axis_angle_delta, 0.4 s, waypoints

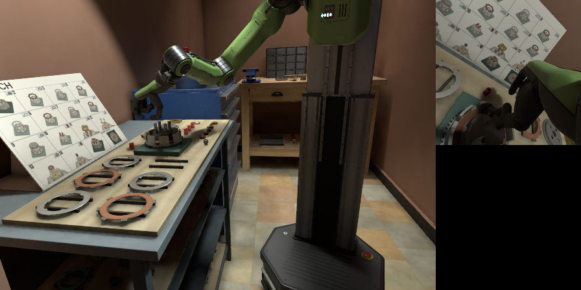R 451 -508 930, -3 -11 -99, 25 -96 10, 10, tips 18 29 107, 18 65 108, 7 43 73, -10 41 66. Base. Camera 1098 141 1121, -82 -49 -31, -50 87 -5

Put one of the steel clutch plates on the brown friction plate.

position: 0.0 0.0 1.4; rotation: -0.04 -0.45 -0.89 3.2; gripper: 1.1; thumb: 0.1 0.0 0.0; index: 0.1 0.0 0.0; middle: 0.0 0.0 0.0; ring: 0.0 0.0 0.1
base: 0.0 0.0 0.0
